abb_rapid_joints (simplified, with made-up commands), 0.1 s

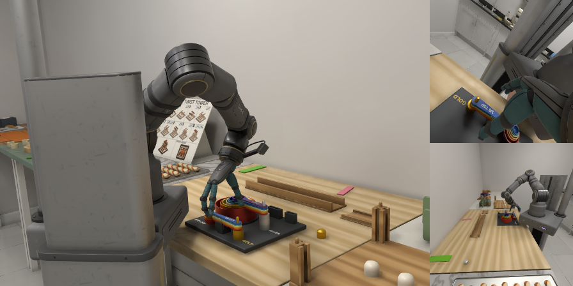R joints 133 54 77 135 -57 94 -143, 85 -214 86, -15 -15 -98, -71 70 0, 81, tips 13 -8 104, 17 88 105, 3 88 105. Torso joints 595. Base. Camera -932 -373 444, 97 17 -19, 16 -99 -6
MoveAbsJ [132.9,54.3,77.3,134.5,-56.9,94.4,-143.0], v10, fine, tool0;
g_MoveTo 80.6;
Set_thumb [13.1,-8.2,103.7];
Set_index [17.3,88.0,104.6];
Set_middle [3.3,88.0,105.4];
Set_torso [595.3];
Set_base [0.0,0.0,0.0];

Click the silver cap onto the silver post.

MoveAbsJ [130.3,53.5,79.8,131.7,-50.9,95.7,-139.1], v150, fine, tool0;
g_MoveTo 58.6;
Set_thumb [13.1,6.8,104.7];
Set_index [17.3,76.0,105.6];
Set_middle [3.3,76.0,105.4];
